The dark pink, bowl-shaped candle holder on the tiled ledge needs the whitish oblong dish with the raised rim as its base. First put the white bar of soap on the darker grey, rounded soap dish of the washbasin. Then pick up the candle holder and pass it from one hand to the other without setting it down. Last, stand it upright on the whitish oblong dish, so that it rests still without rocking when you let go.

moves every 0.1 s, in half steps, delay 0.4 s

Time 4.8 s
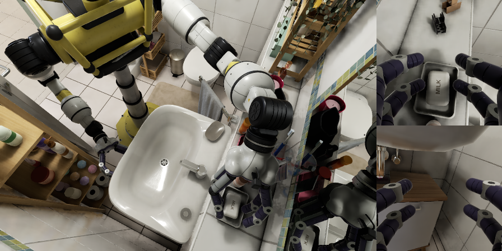C565 R404810323565507424428473436103t529435735i529564734m471564734r471436734e270764464 L543678259481572433403499526060t529543734i529457734m471457734r471543734e540670420

L500506502
L502506502
L500500500
L500498500
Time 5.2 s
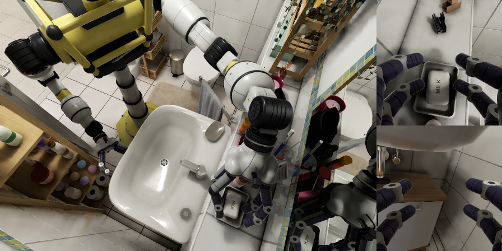C565 R404810323565507424428473436103t529435735i529564734m471564734r471436734e270764464 L543679259482572433403500526061t529543734i529457734m471457734r471544734e540671420

hold
L500498500
hold
hold
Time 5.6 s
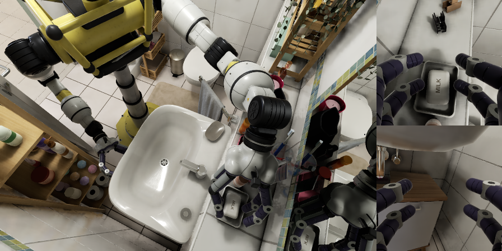C565 R404810323565507424428473436103t529435735i529564734m471564734r471436734e270764464 L543679259482572433403500526061t529543734i529457734m471457734r471544734e541671420

L494498501
L488498503t500498500i500503500m500503500r500497500
L484502505i500504499m500504499
L486508505t500498500i500502500m500502500
L488510503t500498499i500503499m500503499r500498499
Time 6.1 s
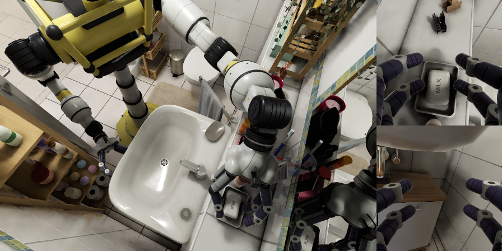C565 R404810323565507424428473436103t529435735i529564734m471564734r471436734e270764464 L543678259482572433403500526061t529543734i529457734m471457734r471544734e540671420

L488508501t500497499i500505499m500505499r500495499
L492504501t500496499i500506499m500507499r500494499
L496502500502500500500t500495500i500507499m500508499r500493499
Lt500502501i500496501m500497501r500503501
